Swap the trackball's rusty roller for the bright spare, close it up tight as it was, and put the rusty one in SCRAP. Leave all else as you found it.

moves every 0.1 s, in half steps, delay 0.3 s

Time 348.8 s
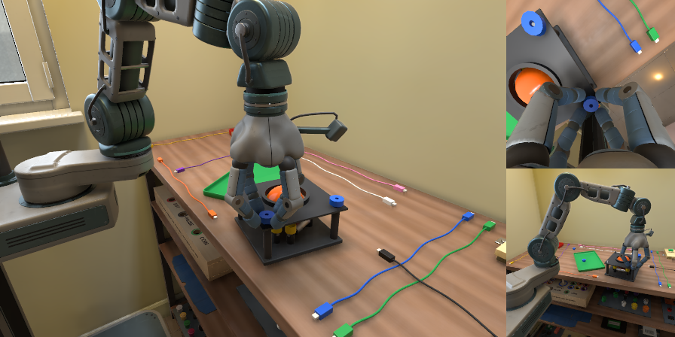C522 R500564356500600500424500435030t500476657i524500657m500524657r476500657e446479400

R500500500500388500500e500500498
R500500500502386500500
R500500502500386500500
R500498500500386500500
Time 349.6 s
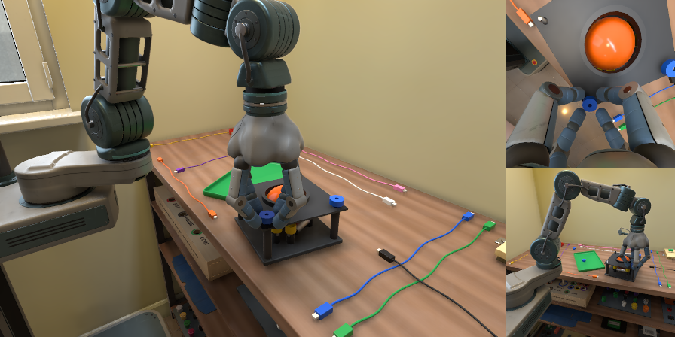C522 R500564356500600500572500431032t500474658i526500658m500525657r475500657e445478398

R500500500500386500500
R500500500500386500500
R500498500500388500500
R500500500500388500500
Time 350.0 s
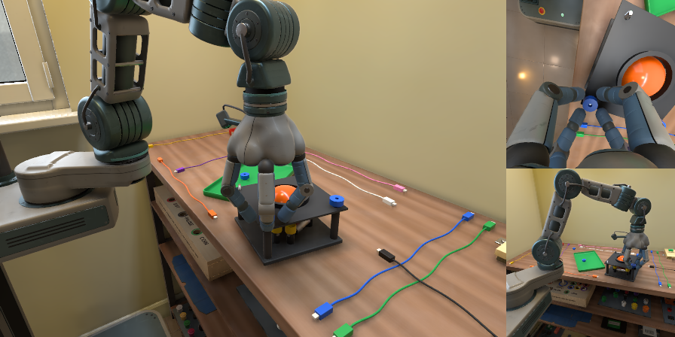C522 R500564356500600500600500506032t500474658i526500658m500525657r475500657e444477396

R500500500500386500500
R500500500500386500500
R500500500500386500500
R500500500500386500500
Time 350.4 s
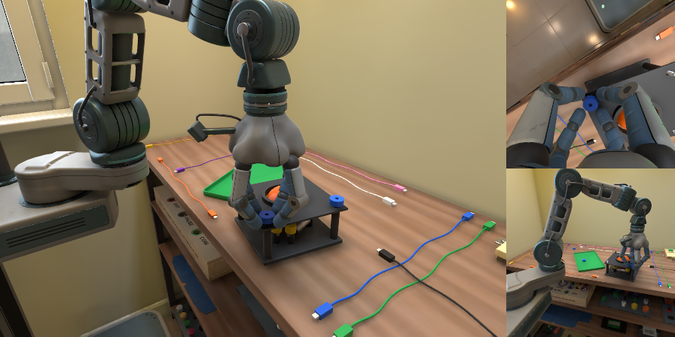C522 R500564356500600500563500577032t500474658i526500658m500525657r475500657e443476394

R500498500500386500500e497498494
R498498500500412500500
R498500500500456500500
hold
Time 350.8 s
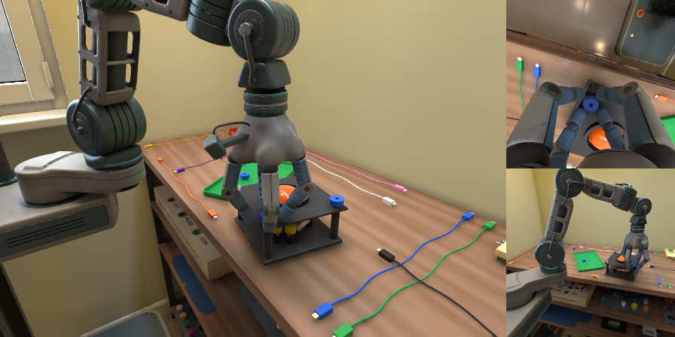C522 R500564356500600500485500599032t500474658i526500658m500525657r475500657e442476392

hold
R500500502
hold
hold
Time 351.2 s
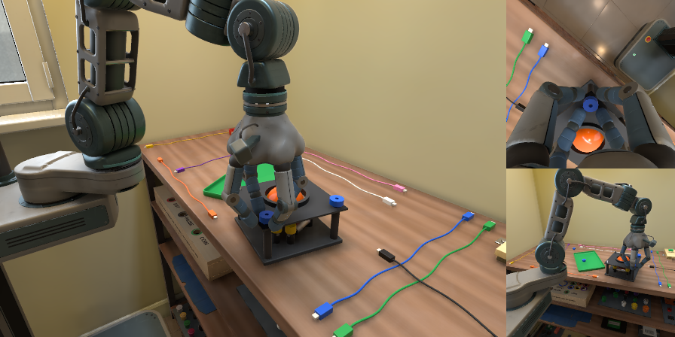C522 R500564356500600500456500590032t500474658i526500658m500525657r475500657e441475391

R500502502
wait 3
Rt500506500i494500500m500496501r504500501
Rm500496501
Rt500506500i494500500m500495500r504500500
R500500500500510500500t500501500i494500500m500494500r506500500
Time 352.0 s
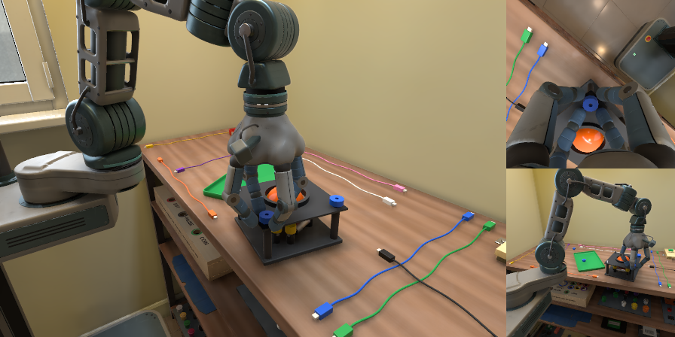C522 R500564356500600500457500590032t500474658i526500658m500525657r475500657e441475391

R500500500500548500500i499500499m500494499
R500500500500588500500t500504498i495500497m500497498r503500498
R500500500500608500500t500509496i488500494m500491495r509500495
R500500500500612500500t500513494i481500491m500484491r515500491
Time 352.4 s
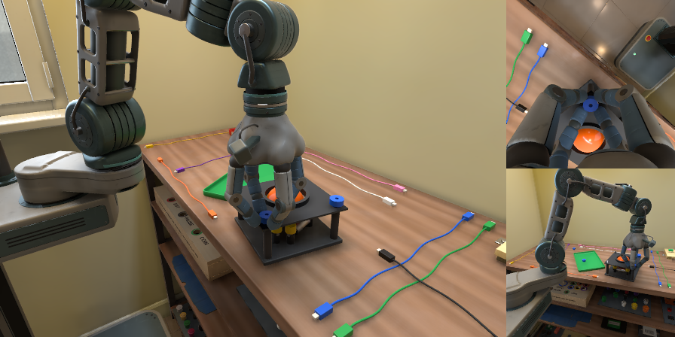C522 R500564356500600500459500591022t500479658i521500659m500521658r480500658e441475391

R500498500500614500500t500514494i480500490m500482491r518500491
R500498502500614500500t500513494
R500498502500614500500
R500498502500614500500m500483491
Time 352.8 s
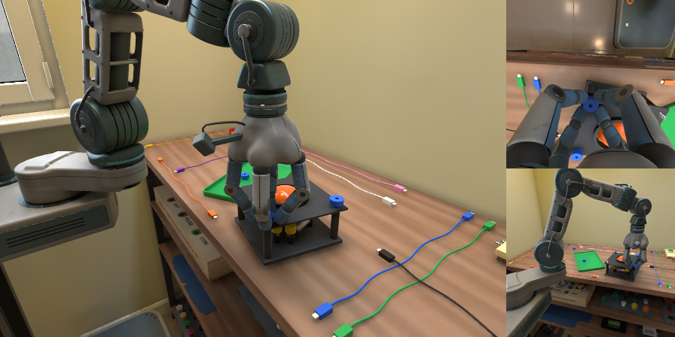C522 R500564356500600500529500596019t500481657i519500658m500519657r481500657e442476393

R500498502500614500500
R500498502500614500500
R500498502500614500500
R500498502500614500500
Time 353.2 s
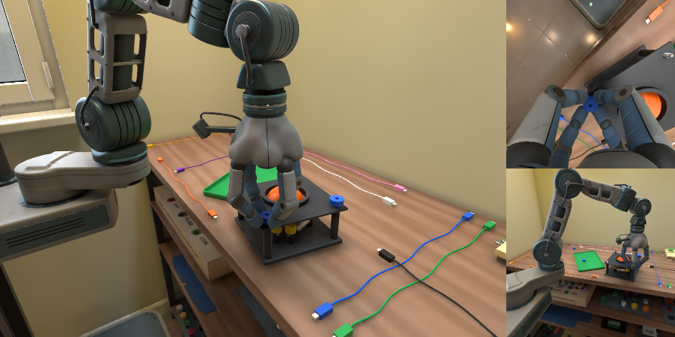C522 R500564356500600500590500543018t500481657i519500657m500519657r481500657e444477396

R500498502500612500500
R500498502500612500500
R500498502500614500500
R500498502500614500500
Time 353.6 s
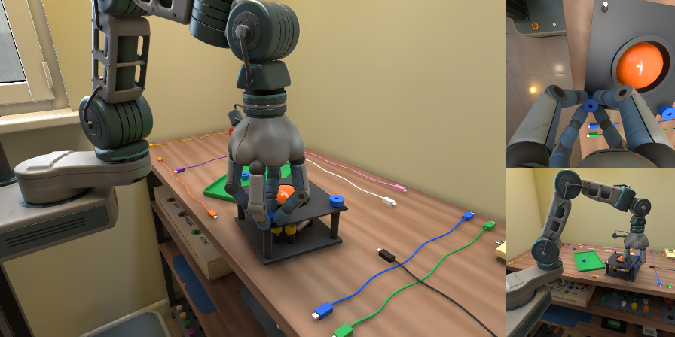C522 R500564356500600500593500462018t500481657i519500657m500519657r481500657e444477397

R500498502500614500500
R500498502500614500500
R500498502500614500500
R500498502500612500500
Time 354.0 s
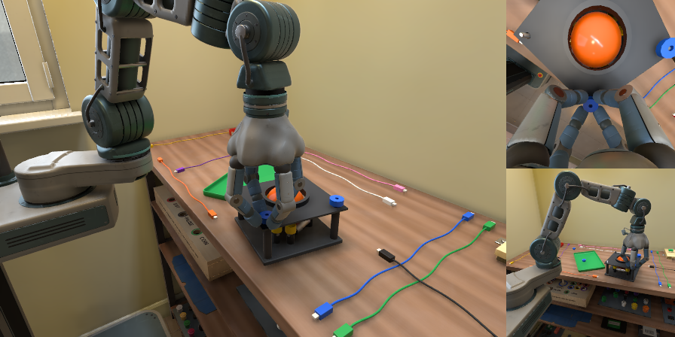C522 R500564356500600500535500406018t500481657i519500657m500519657r481500657e445478399

R500498502500612500500
R500498502500614500500
R500498502498614500500
R500498502498614500500
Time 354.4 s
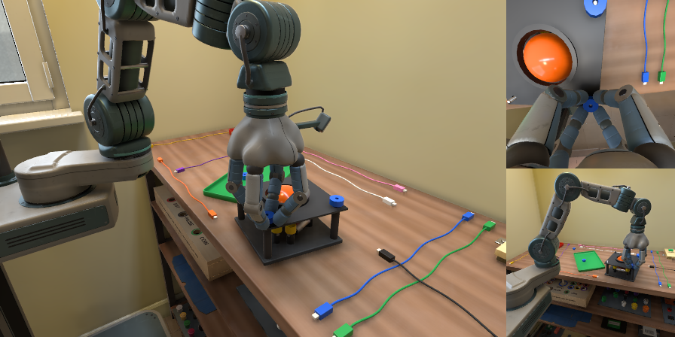C522 R500564356500600500454500411018t500482657i519500657m500519657r481500657e446479400

R500498502500614500500
R500498500500606500500
R500498502500568500500
hold
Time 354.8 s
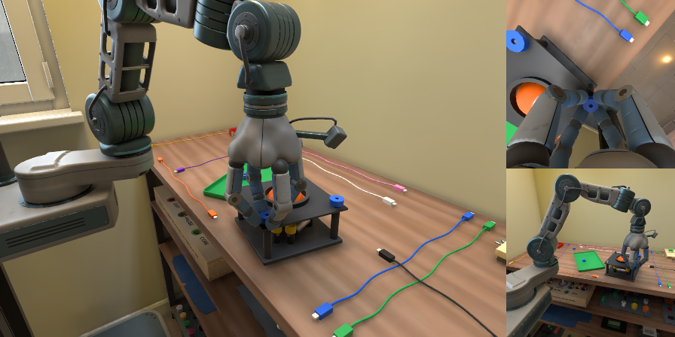C522 R500564356500600500403500474018t500482657i519500657m500519657r482500657e446480401

hold
hold
Rt500506498i490500496m500491496r509500496
R500498500500492500500t500499500i499500500m500499500r499500500
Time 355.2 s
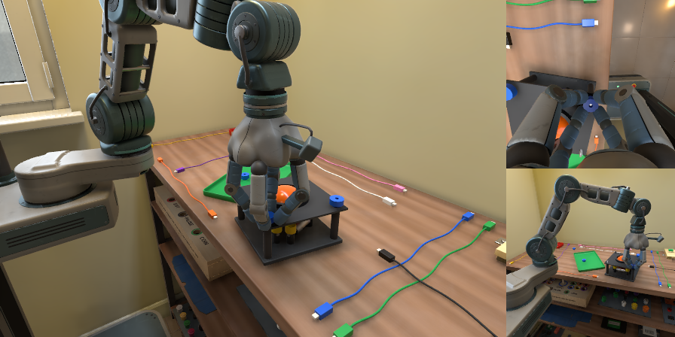C522 R500564356500600500403500525018t500482657i519500658m500519657r482500657e447481401

R500498500500454500500t500498500i502500500m500502500r498500500
R500500500500414500500t500496500i504500500m500504500r496500500
R500500500500394500500t500495500i506500499m500506500r495500500
R500500500500392500500m500505500
R500500500500392500500i502500500m500502500r497500500
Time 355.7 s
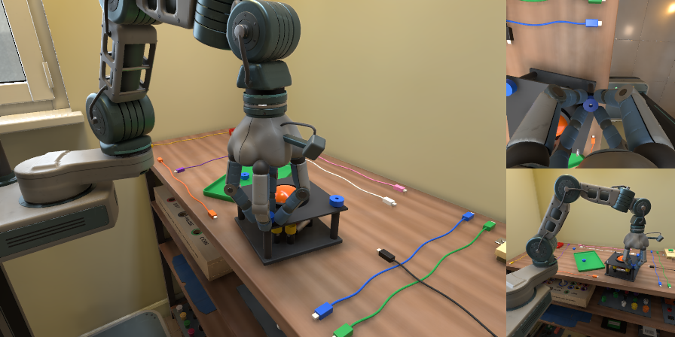C522 R500564356500600500401500512022t500480658i521500658m500520658r480500657e447481401

R500500500500392500500
R500500500502392500500
R500500500502392500500
R500500500500392500500
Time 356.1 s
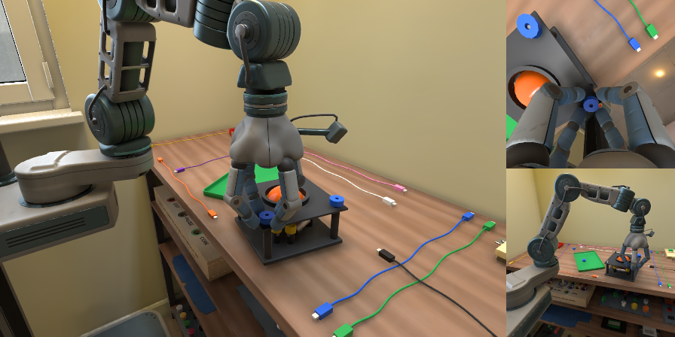C522 R500564356500600500421500439032t500475658i526500658m500525658r475500657e446480400

R500500500500392500500
R500500500500392500500
R500500500500390500500
R500498500500390500500e500500498
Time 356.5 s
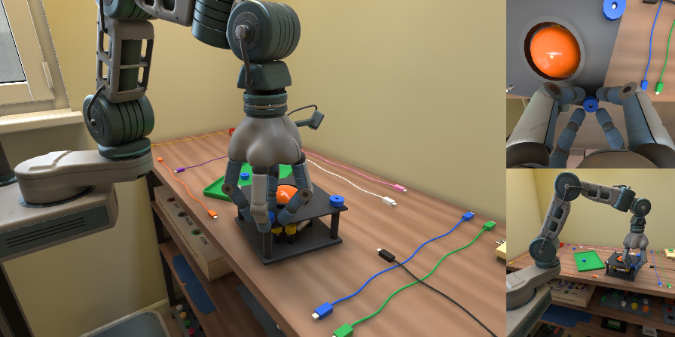C522 R500564356500600500488500401032t500475658i525500658m500525658r475500657e446479399

R500500500500392500500
R500500500500392500500
R500500500500392500500
R500500500500392500500
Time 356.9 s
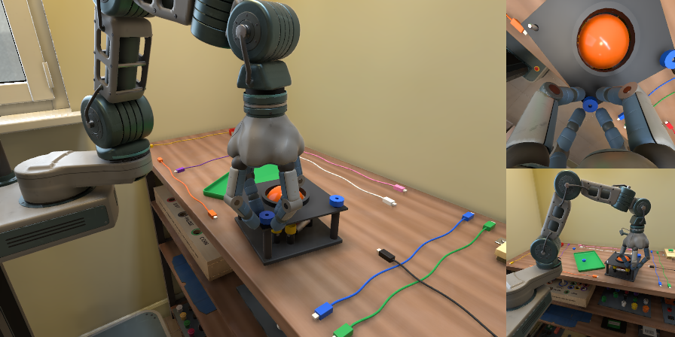C522 R500564356500600500563500422031t500475658i525500658m500525658r475500657e445478398

R500500500500392500500
R500500500500392500500
R500500500500392500500
R500500500500392500500
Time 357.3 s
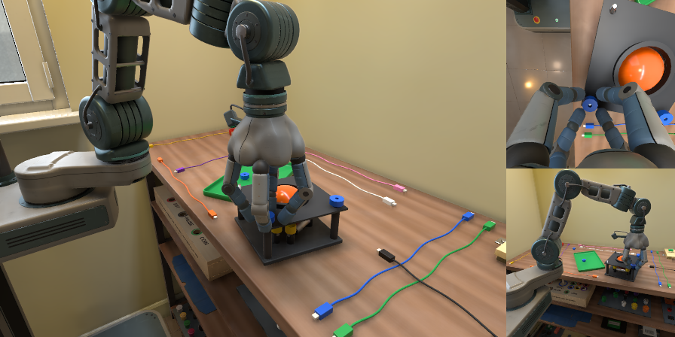C522 R500564356500600500600500490031t500475658i525500658m500525658r475500657e444477397

R500500500500392500500
R500498500500392500500
R498498500500392500500
R498500500500392500500
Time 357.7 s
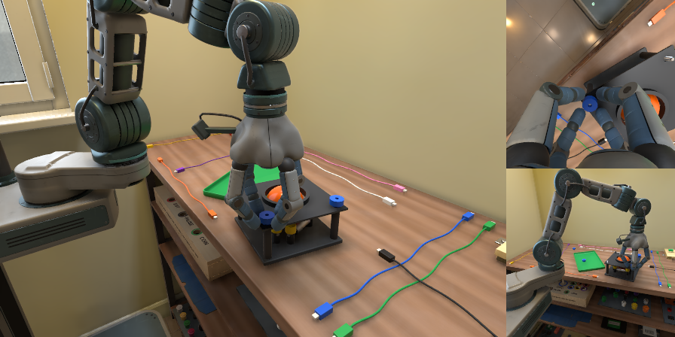C522 R500564356500600500577500564031t500475658i525500658m500525658r475500657e443477395

R500500500500392500500
R500500500500390500500
R500500500500398500500
R500500500500436500500
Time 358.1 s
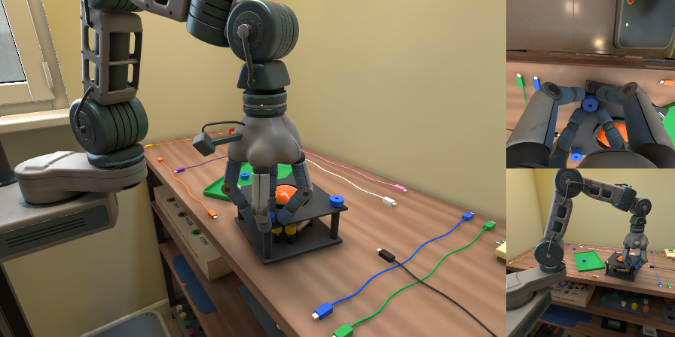C522 R500564356500600500509500600031t500475658i525500658m500525658r475500657e442476393

R500500500500476500500
hold
hold
Rt500506500i494500500m500495500r505500500
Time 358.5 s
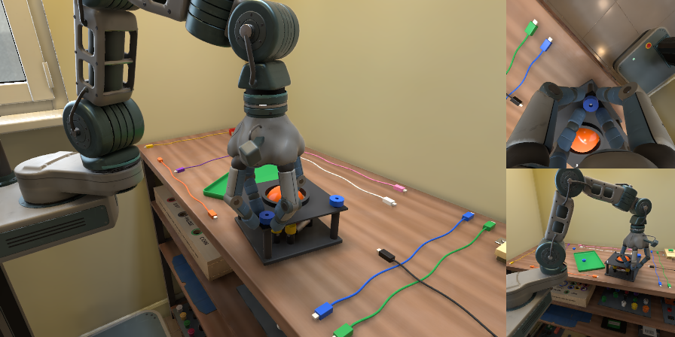C522 R500564356500600500445500583031t500475658i525500658m500525658r475500657e441476390

hold
R500500500500502500500t500506500i494500500m500495500r505500500
R500500500500510500500t500506500i494500500m500495500r505500500
R500500502500546500500t500501499i499500499m500494500r505500500
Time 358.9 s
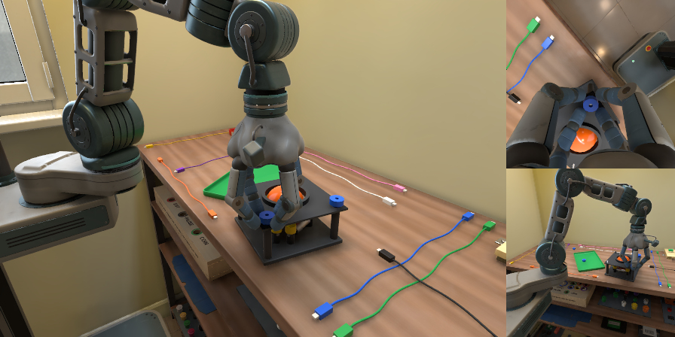C522 R500564356500600500443500582026t500478658i523500658m500523658r477500657e441476390

R500500502500586500500t500504498i495500497m500496498r503500498
R500500502500606500500t500509496i487500494m500489494r509500495
R500500500500610500500t500513493i480500490m500483490r515500491
R500500500500612500500t500514493i480500490m500482490r517500491
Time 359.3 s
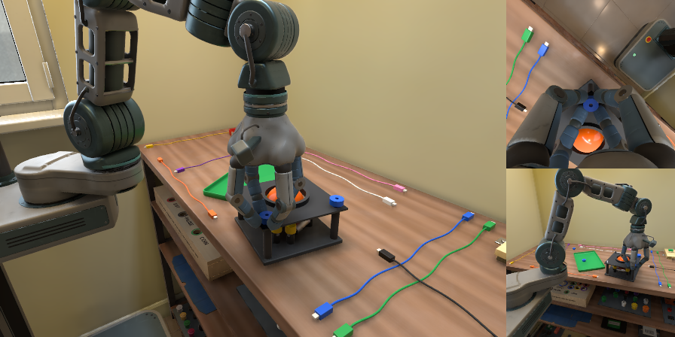C522 R500564356500600500463500593021t500480658i521500659m500520659r481500658e441476391

R500498502500612500500
R500498502500610500500
R500498502500610500500
R500498502500610500500
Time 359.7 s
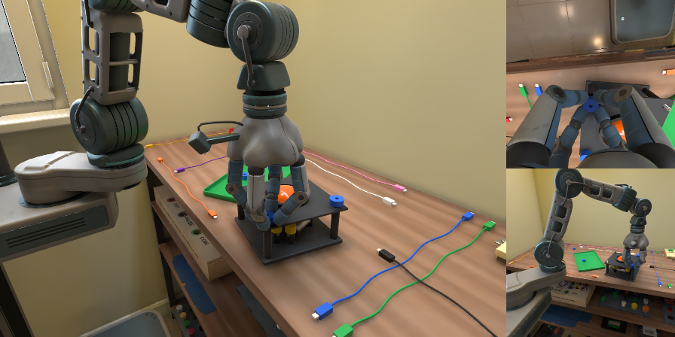C522 R500564356500600500542500591018t500482657i519500658m500519657r482500657e442476393

R500498502500612500500
R500498502500612500500
R500498502500610500500
R502498502500610500500
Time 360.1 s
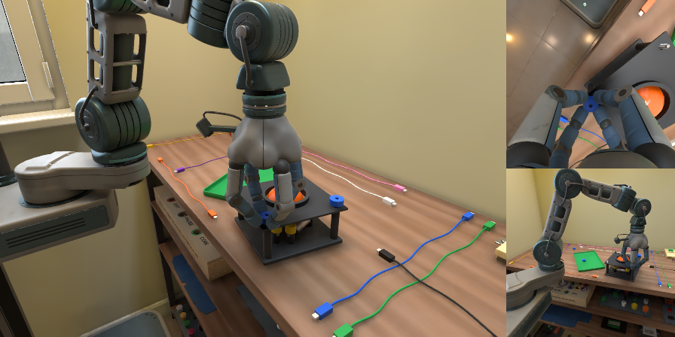C522 R500564356500600500595500533018t500482657i519500658m500519657r482500657e443477395

R502498502500610500500
R500498502500612500500
R500498502500612500500
R502498502500610500500
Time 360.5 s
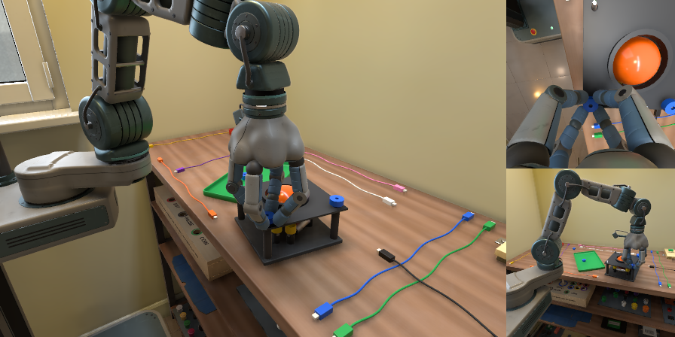C522 R500564356500600500589500454018t500482657i518500658m500519657r482500657e444477397

R502498502500610500500
R500498500500610500500
R500498500500612500500
R500498502500612500500
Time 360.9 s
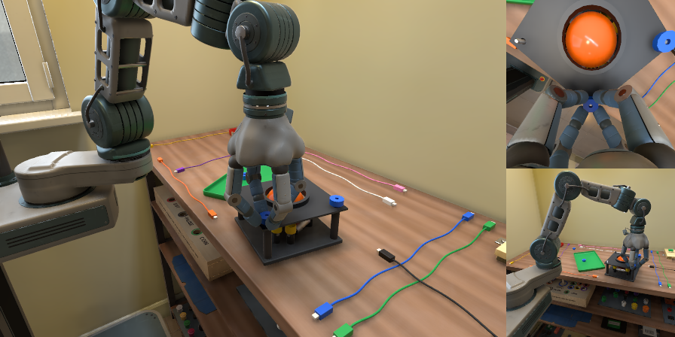C522 R500564356500600500528500404018t500482657i518500658m500519657r481500657e445478398

R500498502500612500500
R500498502500610500500
R500498500500610500500
R500498500500612500500
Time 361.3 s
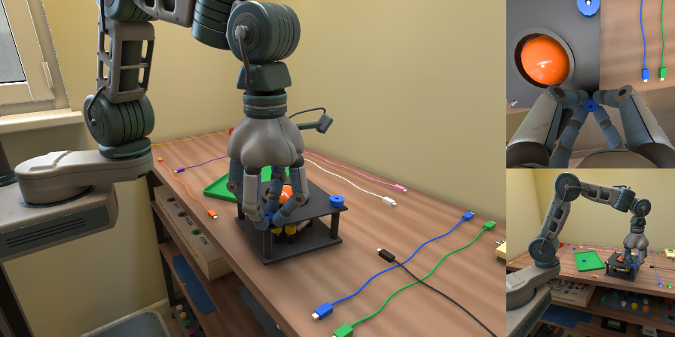C522 R500564356500600500449500414018t500482657i519500658m500519657r482500657e446479400

R500498502498612500500
R500498502498612500500
R500498500500604500500
R500498500500566500500
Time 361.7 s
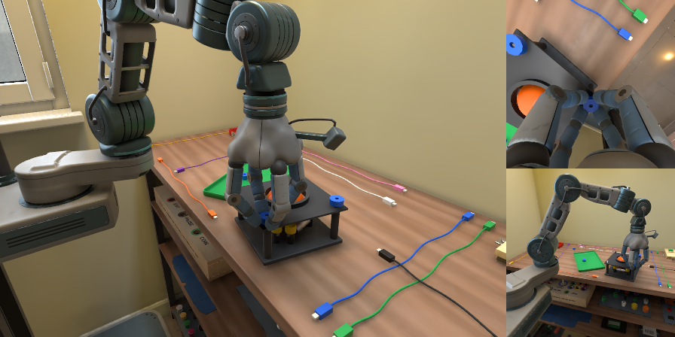C522 R500564356500600500403500477018t500482657i519500658m500519657r482500657e446480400

R500500500500528500500
hold
Rt500512494m501480489
Rt500509496i485500493m500484493r513500494
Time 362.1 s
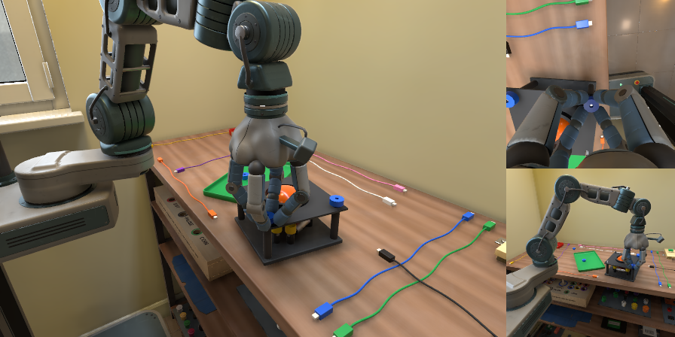C522 R500564356500600500406500535019t500482657i519500658m500520658r481500657e447481401

Rt500503499i495500498m500495498r504500498
Rt500499500i501500500m500501500r499500500
Rt500497500i503500500m500503500r497500500
Rt500495500i505500500m500505500r495500500
R498500500t500488499i511500499m500511499r488500500
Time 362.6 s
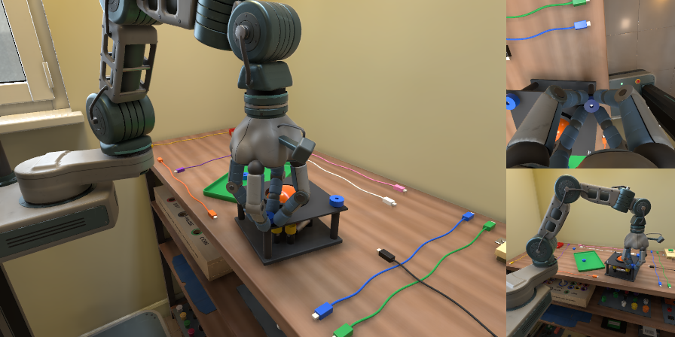C522 R500564356500600500407500536020t500482657i520500658m500521658r481500657e447481401

Rt500490500i509500499m500511499r492500500
Rt500494500i505500499m500505499
R500498500t500499500i501500500m500499500
R500488500i499500500
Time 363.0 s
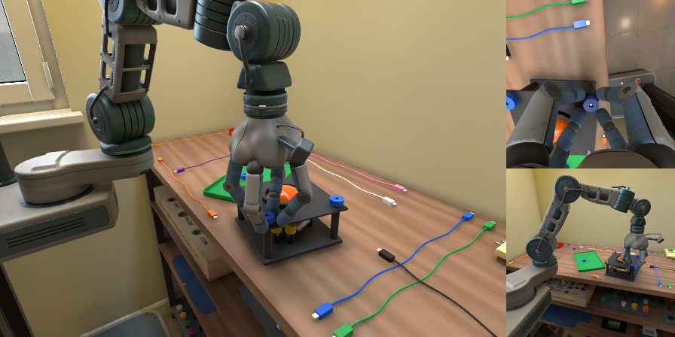C522 R500564356500600500407500537037t500473657i528500658m500529658r473500657e447481401

R500476502500498500500
R498462513500488500500
R497454525500472500500
R494464544500452500500
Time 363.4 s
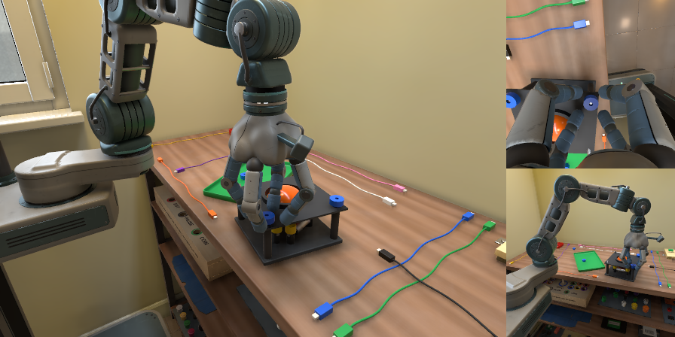C522 R500563356500600500407500536042t500470657i530500658m500530657r470500657e446481401

R491482561500436500500
R491496569500428500500
R491502569500428500500
R490506567500428502500
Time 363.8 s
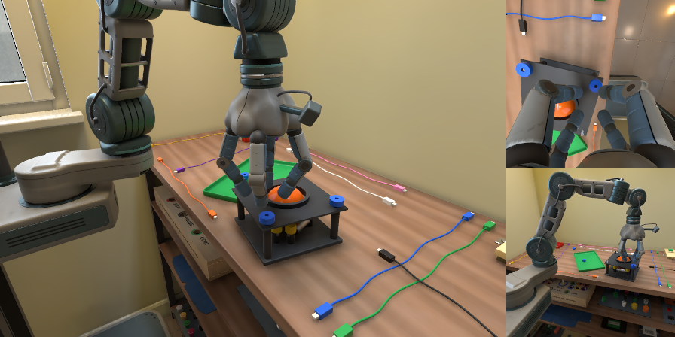C522 R499555363500600500401500512041t500470657i530500658m500530657r470500657e443478406

R490508567500428502500
R491510569502426500500
R491512569502426500500
R491514569500428500500
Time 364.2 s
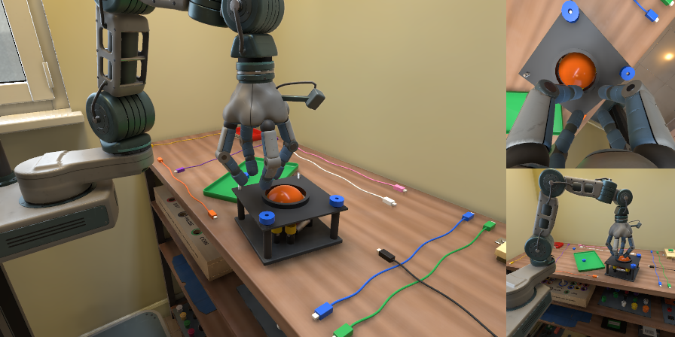C522 R497556377500600499409500459041t500470657i530500658m500530657r470500657e438475415

R491514569500428500500e483496538
R490516567500428500500
R488516567500428502500
R490518567500426500500
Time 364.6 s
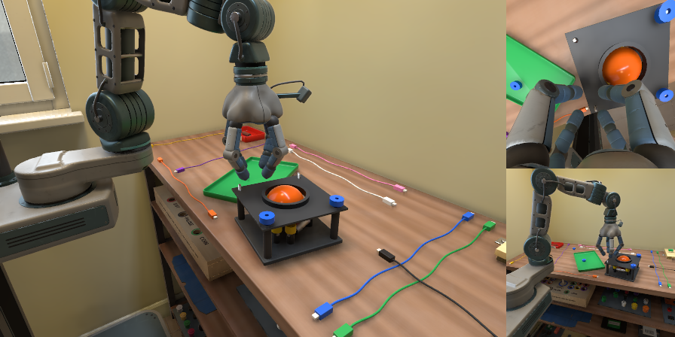C522 R495558392500600500443500418041t500470657i530500658m500530657r470500657e433473422

R491518569500426500500
R491518569500428500500
R491520569500428502500
R492522567502428500500
